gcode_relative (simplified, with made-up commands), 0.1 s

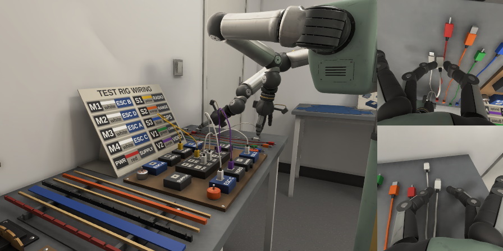R 687 48 33, 84 12 -53, 18 -98 7, 25, tips 0 -22 145, 23 102 129, 0 20 147, -23 103 129. L 364 16 57, 18 -2 -98, -29 95 -7, 10, tips 0 15 146, 23 -102 129, 0 -13 144, -23 -103 129. Base. Camera -200 993 317, 71 -67 -21, -69 -73 0

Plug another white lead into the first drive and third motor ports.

T1 G91 G1 X3.1 Y1.1 Z-4.3 A0.3 B0.1 C-0.5 S25.0
T2 G91 G1 X0.0 Y0.0 Z0.0 A0.0 B0.0 C0.0 S0.0
